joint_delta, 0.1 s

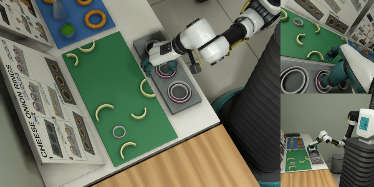R joints -4 11 119 -13 -85 40, 390 -334 875, 0 0 -100, 79 -62 0, 52, tips 15 13 124, 24 81 125, 6 81 125, -10 40 64, -22 39 57. Torso joints 388. Base. Camera 863 93 2065, -28 -31 -91, -75 66 1

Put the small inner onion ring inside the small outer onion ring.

R617444380458514464499t500501500i500500500m500500500r500500501l501500501 B500500500
